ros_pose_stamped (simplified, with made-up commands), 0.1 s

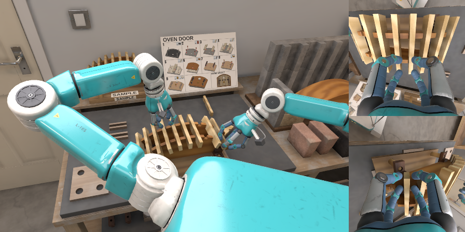R 384 127 961, -23 51 -83, 32 84 43, 31, tips 0 -22 123, 23 0 123, 0 22 123, -21 0 122. L 351 346 1031, 12 -19 -97, -96 24 -17, 32, tips 0 22 123, 22 0 123, 0 -23 123, -23 0 123. Base. Camera -212 160 1551, 74 20 -64, 28 -96 3
right_pose: {position: {x: 0.3843, y: 0.1268, z: 0.9609}, orientation: {x: -0.130, y: -0.947, z: -0.248, w: 0.155}}
right_gripper: {position: 0.0308}
right_thumb: {thumb_x: 0.0000, thumb_y: -0.0222, thumb_z: 0.1229}
right_index: {index_x: 0.0227, index_y: 0.0000, index_z: 0.1234}
right_middle: {middle_x: 0.0000, middle_y: 0.0220, middle_z: 0.1228}
right_ring: {ring_x: -0.0211, ring_y: 0.0000, ring_z: 0.1225}
left_pose: {position: {x: 0.3506, y: 0.3464, z: 1.0312}, orientation: {x: 0.607, y: -0.786, z: 0.112, w: 0.009}}
left_gripper: {position: 0.0316}
left_thumb: {thumb_x: 0.0000, thumb_y: 0.0222, thumb_z: 0.1229}
left_index: {index_x: 0.0220, index_y: 0.0000, index_z: 0.1229}
left_middle: {middle_x: 0.0000, middle_y: -0.0228, middle_z: 0.1227}
left_ring: {ring_x: -0.0230, ring_y: 0.0000, ring_z: 0.1229}
base: {forward: 0.0000, left: 0.0000, turn_left: 0.000}

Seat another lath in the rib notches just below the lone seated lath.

right_pose: {position: {x: 0.3861, y: 0.1254, z: 0.9636}, orientation: {x: -0.131, y: -0.947, z: -0.248, w: 0.155}}
right_gripper: {position: 0.0323}
right_thumb: {thumb_x: 0.0000, thumb_y: -0.0221, thumb_z: 0.1230}
right_index: {index_x: 0.0233, index_y: 0.0000, index_z: 0.1230}
right_middle: {middle_x: 0.0000, middle_y: 0.0235, middle_z: 0.1230}
right_ring: {ring_x: -0.0245, ring_y: 0.0000, ring_z: 0.1234}
left_pose: {position: {x: 0.3509, y: 0.3465, z: 1.0311}, orientation: {x: 0.607, y: -0.786, z: 0.112, w: 0.010}}
left_gripper: {position: 0.0320}
left_thumb: {thumb_x: 0.0000, thumb_y: 0.0225, thumb_z: 0.1230}
left_index: {index_x: 0.0224, index_y: 0.0000, index_z: 0.1230}
left_middle: {middle_x: 0.0000, middle_y: -0.0229, middle_z: 0.1227}
left_ring: {ring_x: -0.0232, ring_y: 0.0000, ring_z: 0.1228}
